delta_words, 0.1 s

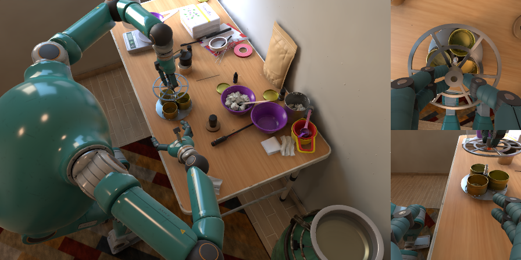R -141 928 597, -44 42 79, 88 1 48, 103, tips 0 -61 145, 12 60 147, -12 60 147. L -142 885 792, 0 100 1, 51 1 -86, 16, tips 0 17 145, 12 -18 146, -12 -15 146. Base. Camera 1030, -4 84 55, 100 5 0

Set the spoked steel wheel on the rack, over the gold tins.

R right 0 open 1t500499500i500500500m500500500 L down 3 tipaway 0 close 14t500489496i500511496m500507497 B500500500
